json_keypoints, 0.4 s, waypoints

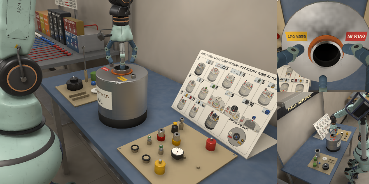R 353 27 247, 0 1 -100, 49 87 2, 80, tips 0 -47 146, 42 24 147, -42 24 147. Base. Camera -136 -755 556, 53 73 -43, 81 -59 1
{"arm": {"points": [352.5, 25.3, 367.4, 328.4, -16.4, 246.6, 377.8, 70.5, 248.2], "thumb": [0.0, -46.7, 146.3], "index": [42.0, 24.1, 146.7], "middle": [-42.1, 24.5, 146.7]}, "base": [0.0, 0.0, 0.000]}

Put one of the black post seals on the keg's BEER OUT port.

{"arm": {"points": [320.5, -49.3, 381.8, 302.0, -75.9, 261.5, 339.6, -20.0, 262.2], "thumb": [0.0, -30.5, 146.3], "index": [26.2, 15.3, 146.8], "middle": [-26.3, 15.6, 146.8]}}
